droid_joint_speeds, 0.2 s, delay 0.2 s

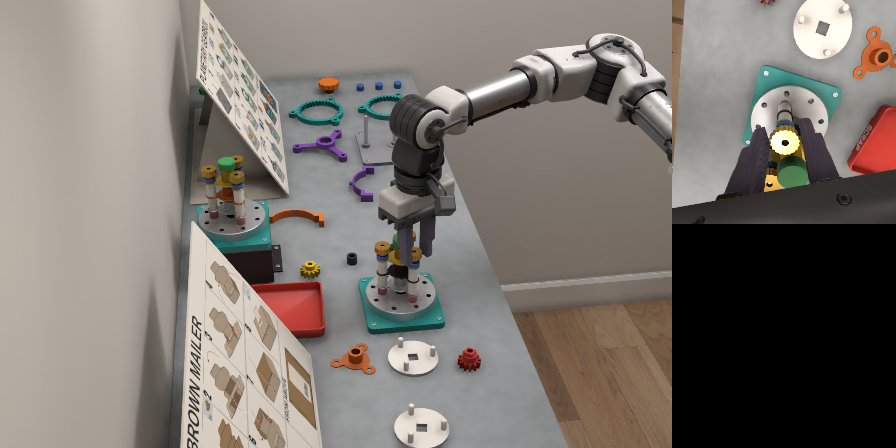R joints 82 102 -85 110 -77 90 -90, 657 -198 925, 0 0 -100, 87 49 0, 29. Torso joints 581. Base. Camera 900 930 1740, -9 -83 -55, -99 12 -3

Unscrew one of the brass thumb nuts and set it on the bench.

[-0.01, 0.12, -0.09, -0.02, 0.09, -0.12, 1.45, 0.87, 0.000, 0.000, 0.000, 0.00]
